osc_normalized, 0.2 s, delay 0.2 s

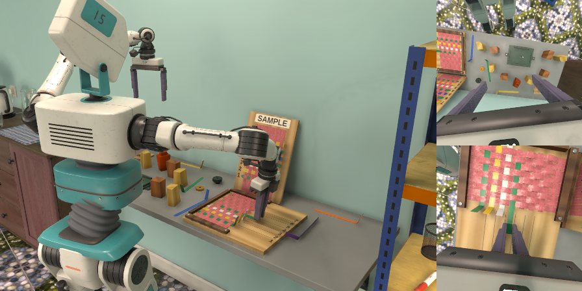R 315 -496 44, 4 15 -99, 96 -28 0, 15. L 504 66 407, 0 0 -100, 0 100 0, 128. Base. Camera -1012 -879 816, 87 36 -34, 38 -92 -1

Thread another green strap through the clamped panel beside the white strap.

[0.023, 0.069, 0.000, 0.000, 0.000, 0.000, 0.85, 0.000, 0.000, 0.000, 0.000, 0.000, 0.000, -1.00, 0.000, 0.000, 0.000]
